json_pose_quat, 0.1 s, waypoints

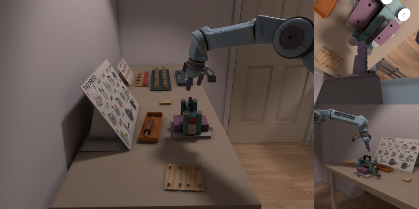R 791 -2 204, 24 8 -97, 26 -97 -2, 72. Base. Camera 127 605 529, 76 -51 -41, -57 -82 -3
{"arm": {"position": [0.791, -0.002, 0.204], "rotation": [0.024, -0.983, -0.130, -0.125], "gripper": 0.072}, "base": [0.000, 0.000, 0.000]}

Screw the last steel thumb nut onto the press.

{"arm": {"position": [0.738, 0.092, 0.209], "rotation": [0.009, -0.991, -0.133, -0.021], "gripper": 0.071}}
